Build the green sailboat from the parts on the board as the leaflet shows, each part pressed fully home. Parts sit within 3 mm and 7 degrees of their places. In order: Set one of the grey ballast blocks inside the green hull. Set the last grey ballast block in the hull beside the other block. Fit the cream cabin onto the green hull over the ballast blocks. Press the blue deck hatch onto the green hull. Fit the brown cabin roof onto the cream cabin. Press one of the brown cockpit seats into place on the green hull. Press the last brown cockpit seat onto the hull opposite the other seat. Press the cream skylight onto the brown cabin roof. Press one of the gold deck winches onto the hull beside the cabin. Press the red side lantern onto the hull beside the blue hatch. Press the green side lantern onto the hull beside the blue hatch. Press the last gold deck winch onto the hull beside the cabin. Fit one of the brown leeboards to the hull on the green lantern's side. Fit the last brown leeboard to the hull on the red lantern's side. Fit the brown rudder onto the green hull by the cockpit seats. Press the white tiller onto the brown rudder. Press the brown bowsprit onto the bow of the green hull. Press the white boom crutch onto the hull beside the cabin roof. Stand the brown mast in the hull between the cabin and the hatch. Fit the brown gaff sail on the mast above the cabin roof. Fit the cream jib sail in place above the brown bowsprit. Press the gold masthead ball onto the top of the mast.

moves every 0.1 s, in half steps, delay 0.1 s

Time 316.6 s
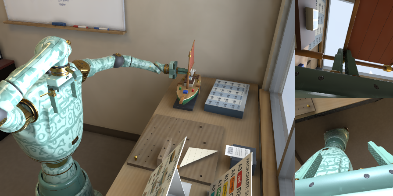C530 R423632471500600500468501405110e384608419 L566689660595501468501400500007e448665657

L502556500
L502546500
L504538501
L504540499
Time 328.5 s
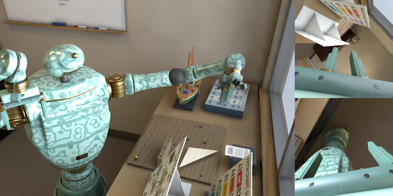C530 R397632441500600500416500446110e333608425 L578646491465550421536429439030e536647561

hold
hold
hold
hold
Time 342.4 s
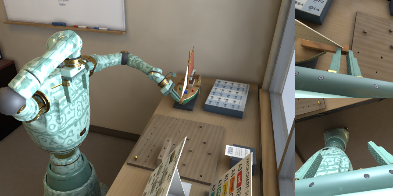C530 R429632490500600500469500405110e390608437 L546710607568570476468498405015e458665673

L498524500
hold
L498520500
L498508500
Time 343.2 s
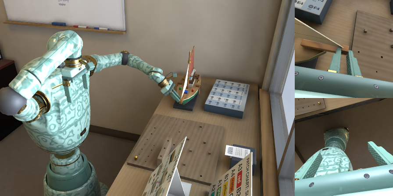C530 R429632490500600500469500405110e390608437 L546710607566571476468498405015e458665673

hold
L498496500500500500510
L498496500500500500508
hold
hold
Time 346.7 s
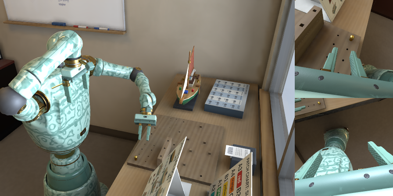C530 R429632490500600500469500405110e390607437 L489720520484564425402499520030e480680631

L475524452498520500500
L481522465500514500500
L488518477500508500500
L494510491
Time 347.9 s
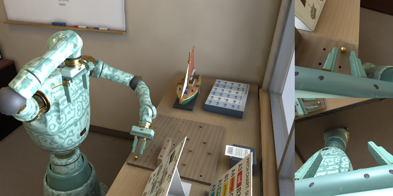C530 R429632490500600500469500405110e390607437 L483729507473564428406499533030e480685617

L493514482
L496510489
L497506493
L497502495
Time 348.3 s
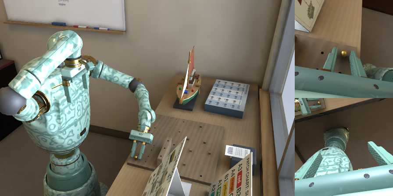C530 R429632490500600500469500405110e390607437 L481731504474564428406498533030e480686614

hold
hold
L500500502500500500470
hold
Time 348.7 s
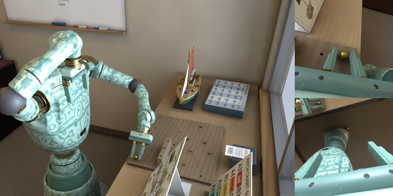C530 R429632490500600500469500405110e390607437 L481732503474564428406498533030e480686614

hold
hold
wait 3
L500500500500498498500
L500496500
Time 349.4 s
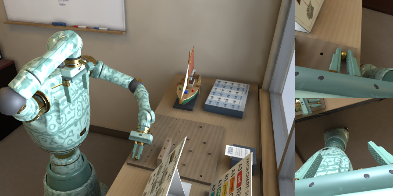C530 R429632490500600500469500405110e390607437 L481732503475564428405499532014e480686614

L500492500
L498488500
L498486500
L500486500
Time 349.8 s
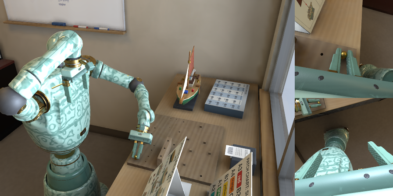C530 R429632490500600500469500405110e390607437 L481730503475564428405499532014e480685614

L500488500
hold
hold
hold
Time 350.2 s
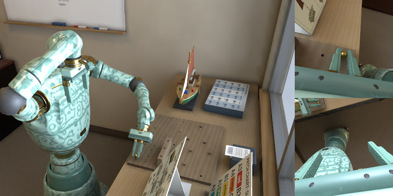C530 R429632490500600500469500405110e390607437 L481728503475564428405499532014e480685614

L501490506500498500500
L506480511500496500500
L514468523500492500500
L519462537500490500500
L526454550500486500500
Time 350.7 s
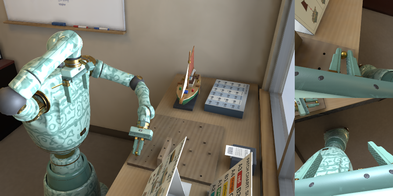C530 R429632490500600500469501405110e390607437 L483724507478565427404499528014e481681620

L534450562500482500500
L542442574500478500500
L546438583500474500500
L548438585500474500500
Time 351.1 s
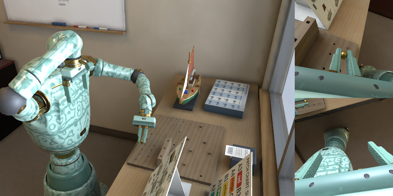C530 R429632490500600501469501405110e390608437 L490715518487565425401499516014e481677631

L548440585500474500500
L549440588500474502500
L549442590500472500500
L549442590500472500500
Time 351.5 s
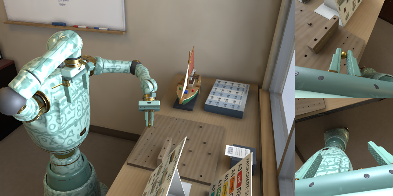C530 R429632490500600501469501405110e390608437 L502701539503565424400499495014e475667652

L549442590500474500500
L549444590500474500500e464462558
L551444590500472500500
L551444592500472500500
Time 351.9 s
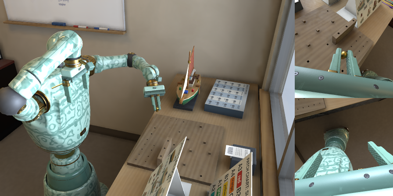C530 R429632490500600500469501405110e390608437 L513689557518565426403499475014e468660664

L551444592500472500500
L551446592500472500500
L550444594500472500500
L550446594500472500500
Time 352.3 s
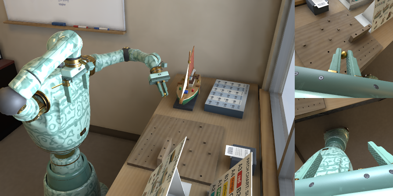C530 R429632490500600500469501405110e390608437 L522679574531564430409499458014e462656670

L550446594500472500500
L550448596500472500500
L550446596500472500500
L550448596500472500500
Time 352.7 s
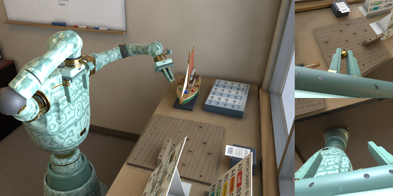C530 R429632490500600500469500405110e390608437 L533668594544564437419498441014e456653675

L550448596500470500500
L550450596500470498500
L550450596500472498500
L549450598500472500500
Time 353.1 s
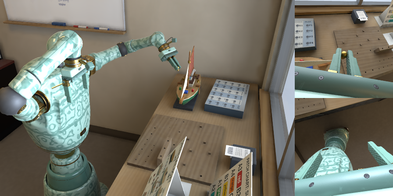C530 R429632490500600500469500405110e390608437 L545656616557564449435498424014e455650676

L550452596500470500500e514478491
L548456594500470500500
L545458589502472498500
L541466580502476500500
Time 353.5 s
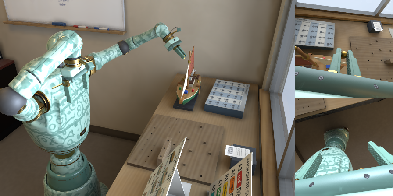C530 R429632490500600500469500405110e390608437 L556647636566564461451498413014e458646673

L535472568500480500500
L529480557500482500500
L525486548502484498500
L518494534502490498500
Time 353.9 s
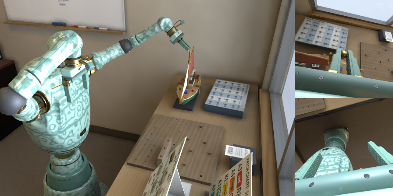C530 R429632490500600500469500405110e390608437 L562642649570565470462497407014e461643671

L512500521500494498500
L506502511500496500500
hold
hold
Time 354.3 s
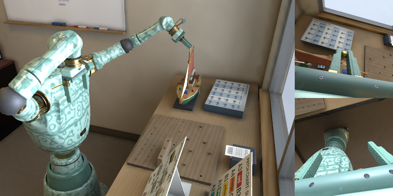C530 R429632490500600500469500405110e390608437 L565642654572565474468498405014e462642669

hold
L498500498
hold
L500504498500500498500
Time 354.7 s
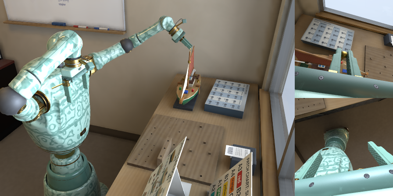C530 R429632490500600500469500405110e390608437 L565642654572565474468498405014e462642669

L500506498
L500508498
L500510500502500500500
L500510500
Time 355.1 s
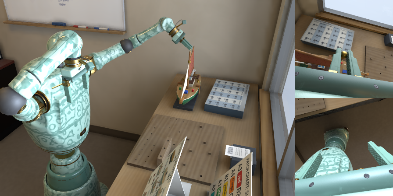C530 R429632490500600500469500405110e390608437 L566644653572564475468499405014e462644670

L500508502
L498506502
L498510500
L500512500
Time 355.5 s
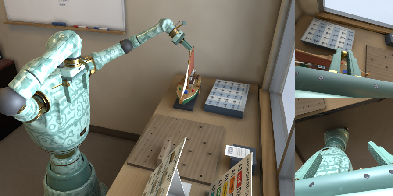C530 R429632490500600500469501405110e390608437 L566644653573564475468500405014e461644670

hold
L500500502500500500500
L500500502500500502500
hold
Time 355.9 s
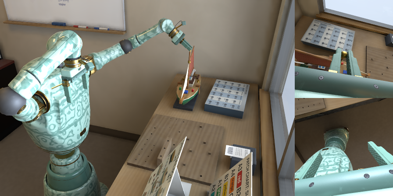C530 R429632490500600500469500405110e390608437 L566645654573564475468500405014e461644670

hold
hold
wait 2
L500496500
L498492500500500502500
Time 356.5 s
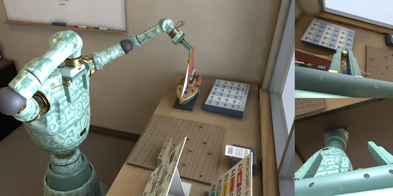C530 R429632490500600500469500405110e390608437 L566644654573564475468499405014e462644670

L500492500
hold
L502500500
L500504500
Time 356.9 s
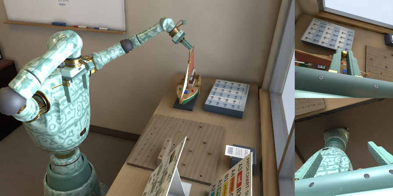C530 R429632490500600500469500405110e390608437 L566643653572565475468499405014e462643669

L498508500
L498508500
L498508500
L500512500
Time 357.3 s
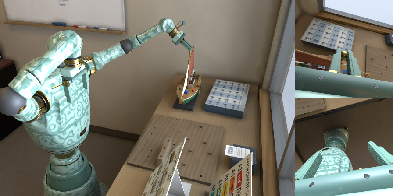C530 R429632490500600500469500405110e390608437 L566644653573564475468499405014e462644670

hold
L500500500500500500500
L500500500500500502500
hold
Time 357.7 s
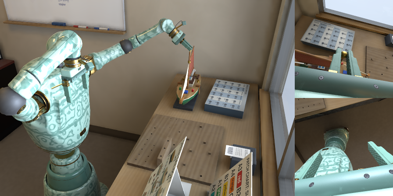C530 R429632490500600500469500405110e390608437 L566644653573563475468499405014e462644670

hold
hold
hold
L500496502500500502500
L500492502
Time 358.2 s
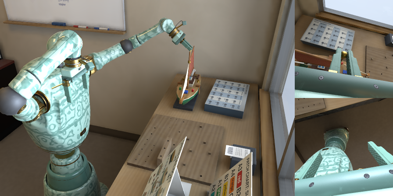C530 R429632490500600500469500405110e390608437 L566644653573564475468499405014e462644670

L500490500
L498492500
L498494500
hold
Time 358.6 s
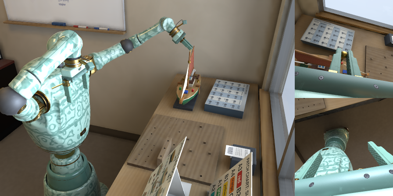C530 R429632490500600500469500405110e390608437 L566643653572565475468499405014e463643669

hold
hold
L498500500
L498502500
L498504502500502500500
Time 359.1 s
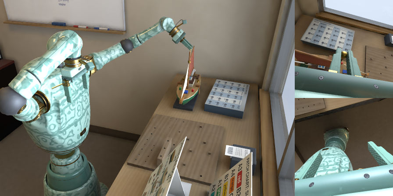C530 R429632490500600500469500405110e390608437 L566643653572565475468499405014e463643669

L498506502
L498508502
L498508500
L500506500
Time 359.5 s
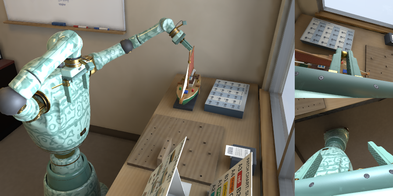C530 R429632490500600500469500405110e390608437 L566645654572565474467499406014e462644670

L500506500
L498506500
hold
hold
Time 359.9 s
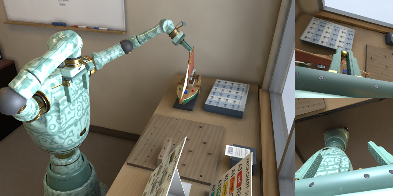C530 R429632490500600500469500405110e390608437 L566646654572565474467499406014e462645670

hold
L500504500
L500508498502500500500
L500510498
L502514498
hold
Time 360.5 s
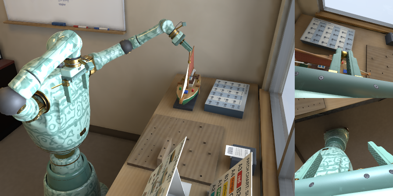C530 R429632490500600500469500405110e390608437 L566646653573564475467500405014e461645671

L502516500
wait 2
L504518499
L506522499
L509524498
